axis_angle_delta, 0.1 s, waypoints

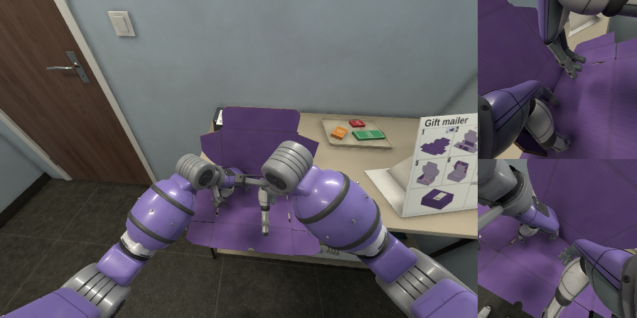R 406 -40 897, -34 1 -94, 94 0 -34, 96, tips 17 -31 114, 21 104 125, 4 94 121, -11 85 117. L 486 48 836, 1 0 -100, -72 70 -1, 43, tips 15 -7 123, 20 -91 125, 5 -40 64, -10 -38 59. Base. Camera 148 7 1359, 70 6 -72, 9 -100 0

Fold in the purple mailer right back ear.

right position: 0.0 1.7 -2.3; rotation: -0.38 0.91 -0.17 0.6; thumb: 0.0 0.0 0.0; index: 0.0 0.2 0.0; middle: 0.0 0.5 0.2; ring: -0.1 0.5 0.2
left position: -0.5 0.2 -1.3; rotation: -0.06 0.98 -0.21 0.5; gripper: 4.3; thumb: 0.6 0.2 0.0; index: 0.1 0.5 0.0; middle: 0.0 0.0 0.0; ring: 0.0 0.0 0.0
base: 0.0 0.0 0.0
